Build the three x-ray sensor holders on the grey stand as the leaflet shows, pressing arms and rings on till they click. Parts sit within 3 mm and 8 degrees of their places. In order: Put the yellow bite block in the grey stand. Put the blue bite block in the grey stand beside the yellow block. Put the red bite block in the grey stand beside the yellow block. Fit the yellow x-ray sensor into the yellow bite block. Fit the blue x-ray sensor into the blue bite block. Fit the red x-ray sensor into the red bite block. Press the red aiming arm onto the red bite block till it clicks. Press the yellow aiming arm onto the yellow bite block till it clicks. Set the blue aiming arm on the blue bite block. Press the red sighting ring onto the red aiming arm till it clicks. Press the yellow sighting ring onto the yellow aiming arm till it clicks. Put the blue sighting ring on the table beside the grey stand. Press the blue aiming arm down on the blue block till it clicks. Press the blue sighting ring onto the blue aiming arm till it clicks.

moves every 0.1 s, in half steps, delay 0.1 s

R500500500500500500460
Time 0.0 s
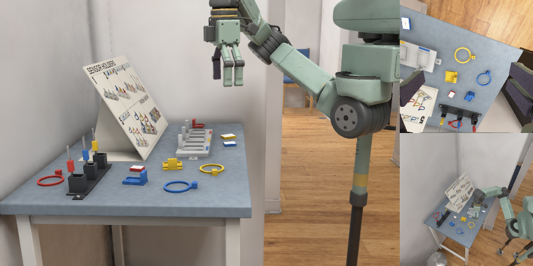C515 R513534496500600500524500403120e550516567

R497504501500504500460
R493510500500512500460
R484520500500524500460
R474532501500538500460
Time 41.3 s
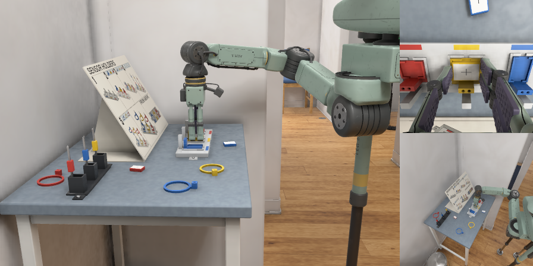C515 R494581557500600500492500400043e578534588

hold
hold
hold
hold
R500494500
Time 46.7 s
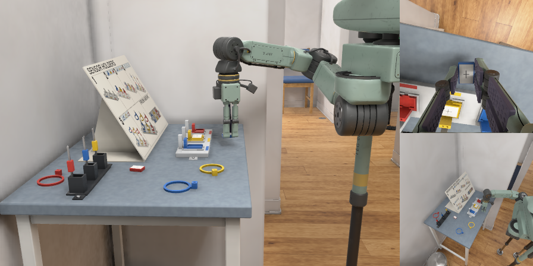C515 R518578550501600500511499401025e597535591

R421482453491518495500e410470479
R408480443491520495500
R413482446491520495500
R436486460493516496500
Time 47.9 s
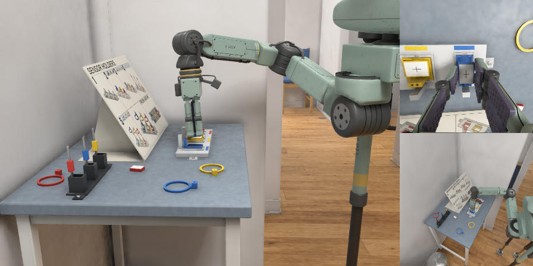C515 R493573535506599490491491401025e568529583

R500528500499500497500
R500524500
R500520500
R500514500
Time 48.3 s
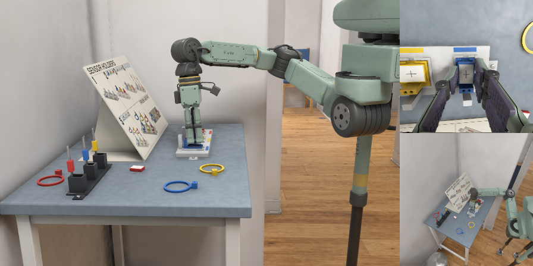C515 R493579535508599490491491401025e567531584

R500508500
R500504500
hold
hold
R498502503
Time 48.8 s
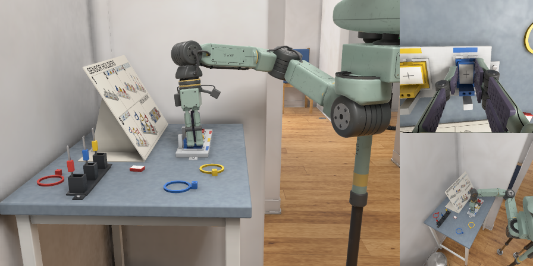C515 R493580535507599490491491401025e567533584

R497502505
R498502503503500502500
R500500500507500504500
R501502498512500507500
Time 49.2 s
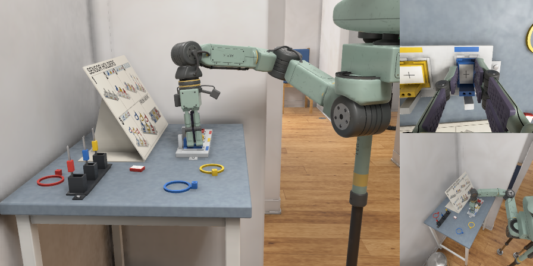C515 R493581535506599492492493401025e567532584

R501504498515500509500
R501504498510502506500e505482496
R501502498
hold
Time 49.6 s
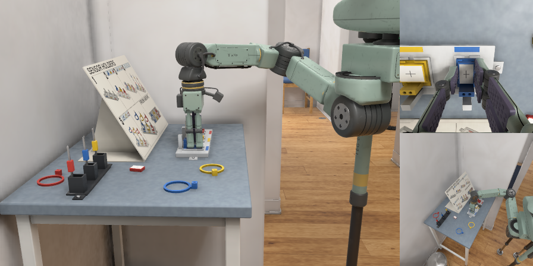C515 R493581535502600500491500400025e568529583

hold
R500502500500500500513
hold
hold
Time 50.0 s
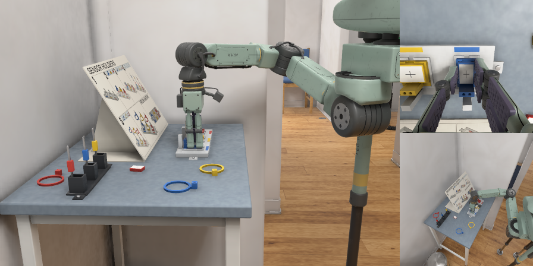C515 R493581535502600499491499400030e568529583

hold
R501502498
hold
R500492500
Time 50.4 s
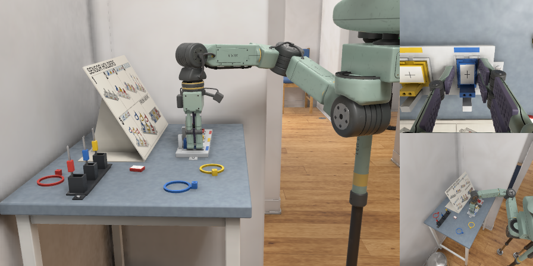C515 R493582535502600499491499400038e568529583

R500480500
R500468500
R500460500
R500468500
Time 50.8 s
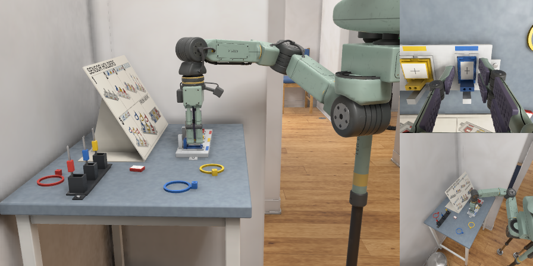C515 R493577535502600499491499400038e568528583

R500484500
hold
hold
R498496499501502498514
R494490494501508498500
